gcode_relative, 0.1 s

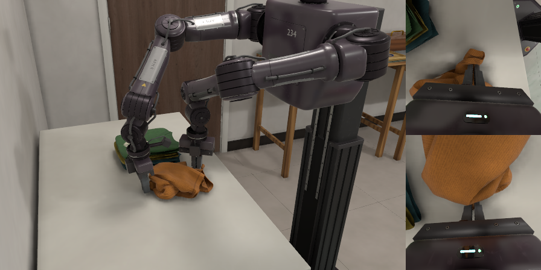R 522 -119 14, -10 0 -99, 2 100 0, 5. L 336 -143 21, 0 -1 -100, -81 59 -1, 4. Base. Camera 774 839 685, -38 -81 -44, -91 42 1

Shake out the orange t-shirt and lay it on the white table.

T1 G91 G1 X0.3 Y4.3 Z10.5 A0.6 B-0.4 C-2.0 S0.0
T2 G91 G1 X0.9 Y4.8 Z11.2 A-0.6 B0.3 C0.7 S0.0
